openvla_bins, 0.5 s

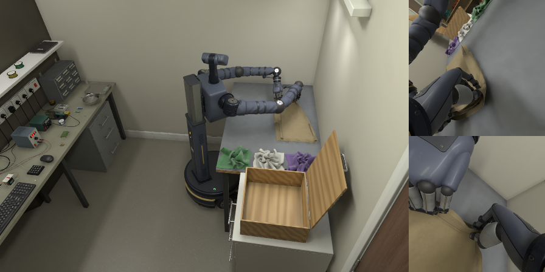R 723 -296 2466, 6 76 64, 22 -64 74, 0, tips 16 31 124, 22 47 124, 5 46 125, -13 47 122, -28 49 109. L 591 -306 2489, 21 79 58, 20 -61 77, 0, tips 16 -49 123, 20 -62 124, 2 -49 126, -13 -52 122, -27 -54 109. Base. Camera 1517, -7 -74 -67

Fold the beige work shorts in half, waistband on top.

127 122 118 128 128 128 1 128 128 128 128 128 128 128 128 128 128 128 128 128 128 128 127 121 119 128 128 128 0 128 128 128 128 128 128 128 128 128 128 128 128 128 128 128 128 128 128
